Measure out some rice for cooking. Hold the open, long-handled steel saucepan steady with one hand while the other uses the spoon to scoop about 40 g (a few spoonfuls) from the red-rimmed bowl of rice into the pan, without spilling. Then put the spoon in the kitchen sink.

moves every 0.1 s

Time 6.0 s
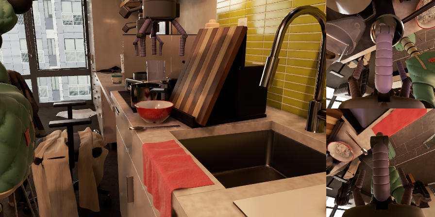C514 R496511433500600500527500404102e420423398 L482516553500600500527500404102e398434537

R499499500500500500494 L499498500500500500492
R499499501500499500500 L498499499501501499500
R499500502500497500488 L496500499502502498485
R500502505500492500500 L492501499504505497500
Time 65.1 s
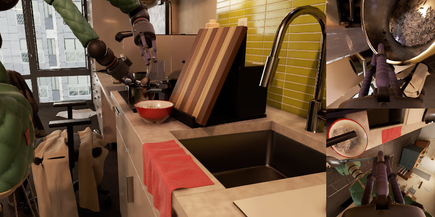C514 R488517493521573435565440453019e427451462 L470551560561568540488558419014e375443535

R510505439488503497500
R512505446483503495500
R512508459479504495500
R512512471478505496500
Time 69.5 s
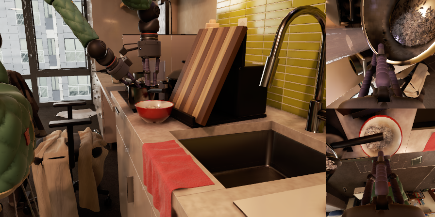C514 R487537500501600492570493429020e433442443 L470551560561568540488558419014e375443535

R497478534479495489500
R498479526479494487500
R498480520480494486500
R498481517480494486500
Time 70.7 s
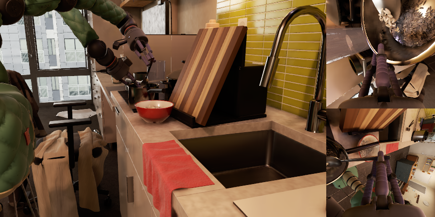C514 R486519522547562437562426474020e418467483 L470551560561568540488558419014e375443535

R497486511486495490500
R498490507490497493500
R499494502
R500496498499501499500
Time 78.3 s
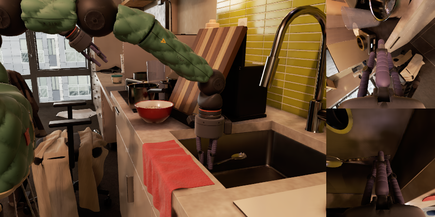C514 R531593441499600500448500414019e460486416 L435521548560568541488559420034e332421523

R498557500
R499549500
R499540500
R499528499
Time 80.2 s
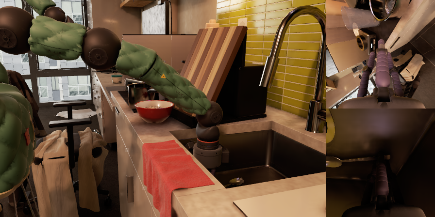C514 R531613441499600500449500414019e460505419 L435521548560568541488559420034e332421523

R499503500
R499504499
hold
R499501499500500500516
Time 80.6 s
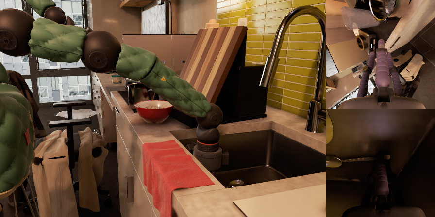C514 R531615441499600500449500414019e460507419 L435521548560568541488559420034e332421523

R499499500
hold
hold
hold
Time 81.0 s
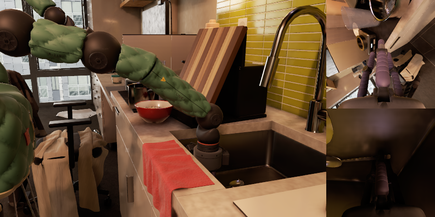C514 R531615441499600500449500414033e460507419 L435521548560568541488559420034e332421523

hold
hold
R499495499
R499491499
R499484500
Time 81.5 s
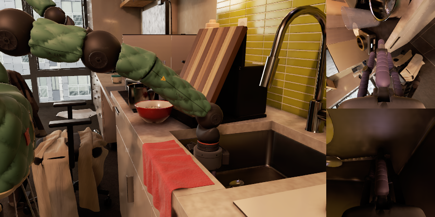C514 R531615441499600500449500414036e460506419 L435521548560568541488559420034e332421523

R498476500
R498465500
R499454499
R499445499
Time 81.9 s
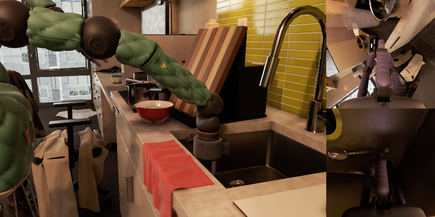C514 R531605441500600500449500414036e460497418 L435521548560568541488559420034e332421523

R499439499
R499435500
R498434500
R497434499
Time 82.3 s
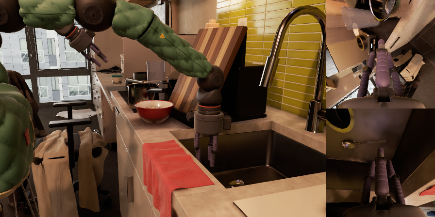C514 R531585441500600500449500414036e459481416 L435521548560568541488559420034e332421523

R496434499
R492435498
R488437496
R484442495
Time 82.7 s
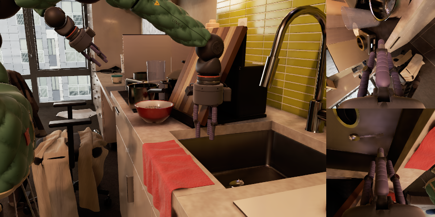C514 R529564441500600500449500414036e454466413 L435521548560568541488559420034e332421523

R482449495
R484461495
R488472496500500500500
hold
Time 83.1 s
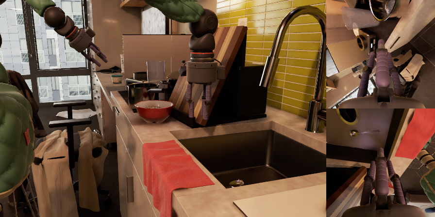C514 R524550439500600500449500414036e449454410 L435521548560568541488559420034e332421523

R496492499
hold
hold
hold
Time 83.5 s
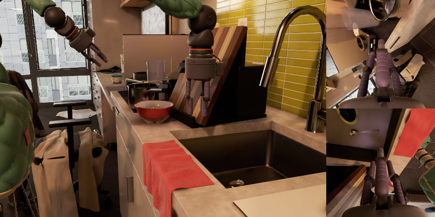C514 R524549439500600500449500414036e448453410 L435521548560568541488559420034e332421523

hold
hold
hold
hold
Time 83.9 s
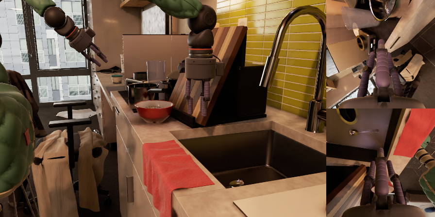C514 R524549439500600500449500414036e448453410 L435521548560568541488559420034e332421523

hold
hold
hold
hold
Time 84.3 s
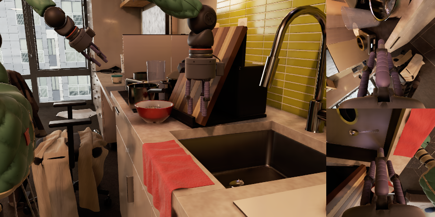C514 R524549439500600500449500414036e448453410 L435521548560568541488559420034e332421523

done
